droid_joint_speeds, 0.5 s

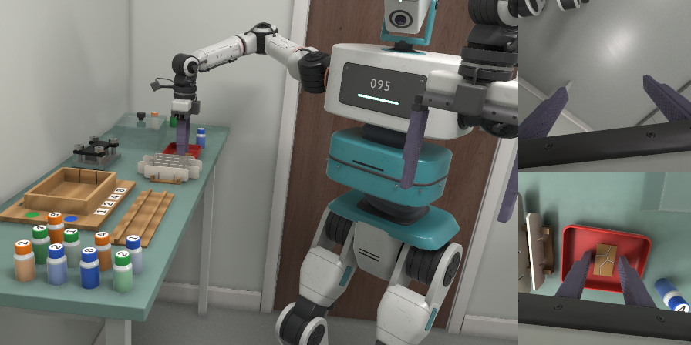R joints 64 116 -78 113 -85 75 48, 236 -563 18, 0 0 -100, -77 -64 0, 46. L joints -36 134 49 95 124 -90 36, 445 294 229, 0 0 -100, 0 100 0, 128. Torso joints 326. Base. Camera 1091 481 457, -71 -61 -34, -67 74 9

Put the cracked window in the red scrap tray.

[0.03, 0.06, 0.31, 0.00, 0.14, 0.31, -0.02, 0.64, 0.00, 0.00, 0.00, 0.00, 0.00, 0.00, 0.00, 0.00, 0.000, 0.000, 0.000, 0.000]
